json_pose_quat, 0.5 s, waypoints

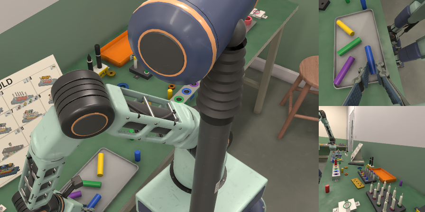R 250 228 31, 12 -51 -85, -97 -23 0, 17. Base. Camera -313 525 1051, 48 -52 -70, -73 -68 1
{"arm": {"position": [0.250, 0.228, 0.031], "rotation": [0.171, 0.756, -0.595, 0.213], "gripper": 0.017}, "base": [0.000, 0.000, 0.000]}

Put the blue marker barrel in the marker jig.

{"arm": {"position": [0.252, 0.220, 0.065], "rotation": [0.175, 0.775, -0.577, 0.187], "gripper": 0.009}}
